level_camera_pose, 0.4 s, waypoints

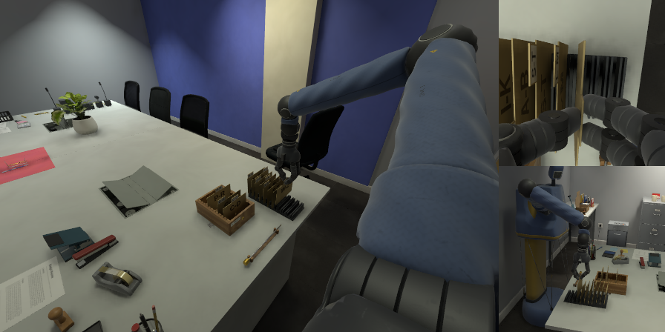R 179 562 810, 3 100 -2, 76 -4 -65, 0, tips 0 -10 175, 15 8 177, -15 8 177. Base. Head -44 31. Camera 1490, 0 52 86, 100 0 0
R545641452503600498576496435000t500500500i500500500m500500500 B500500500 E500500

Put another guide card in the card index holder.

R543615452503600498576496435000t500526485i500479490m500479489
